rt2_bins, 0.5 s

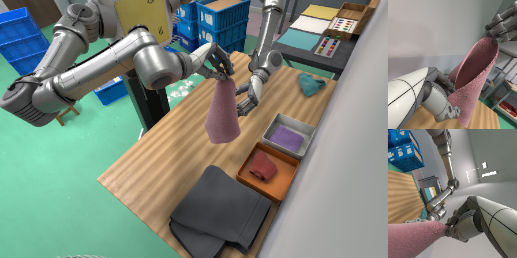R 615 -22 1237, 41 59 -69, -44 79 42, 0, tips 17 42 135, 27 54 136, 6 54 137, -11 51 132. L 604 26 1063, -44 -75 -50, -86 50 0, 29, tips 15 -28 134, 25 -73 135, 6 -74 135, -11 -74 131. Base. Camera 955 -396 1601, -51 36 -78, 64 76 -7

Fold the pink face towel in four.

0 128 128 128 128 128 128 255 128 128 128 128 128 128 128 128 128 128 128 128 128 128 128 128 128 128 184 128 128 128 128 128 128 128 128 128 128 128 128 128 128 128
